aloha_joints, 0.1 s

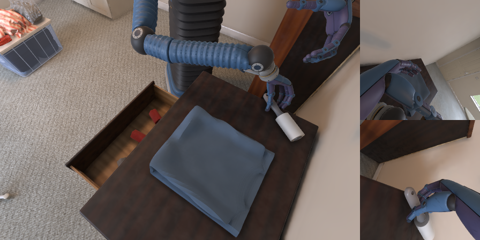R joints 73 15 -66 79 -108 59 125, 871 138 385, 50 5 -87, -18 98 -5, 39, tips 15 14 144, 23 67 142, 6 68 142, -10 69 137. L joints 134 35 -134 96 -12 2 -122, 877 48 736, 16 -98 -12, -89 -20 41, 116, tips 15 27 139, 23 -111 142, 6 -111 142, -11 -112 137. Torso joints 309. Camera 1244 -323 1007, -51 10 -85, 18 98 1
[2.335, 0.614, -2.331, 1.672, -0.210, 0.036, -2.133, 1.00, 0.015, 0.027, 0.139, 0.023, -0.111, 0.142, 0.006, -0.111, 0.142, -0.011, -0.112, 0.137, 1.272, 0.256, -1.154, 1.379, -1.883, 1.033, 2.176, 0.33, 0.015, 0.014, 0.144, 0.023, 0.067, 0.142, 0.006, 0.068, 0.142, -0.010, 0.069, 0.137, 0.309]

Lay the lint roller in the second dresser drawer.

[2.334, 0.615, -2.331, 1.672, -0.210, 0.036, -2.133, 1.00, 0.015, 0.027, 0.139, 0.023, -0.111, 0.142, 0.006, -0.111, 0.142, -0.011, -0.111, 0.137, 1.270, 0.253, -1.154, 1.374, -1.884, 1.030, 2.172, 0.26, 0.015, 0.019, 0.144, 0.023, 0.062, 0.142, 0.006, 0.063, 0.142, -0.010, 0.064, 0.137, 0.309]
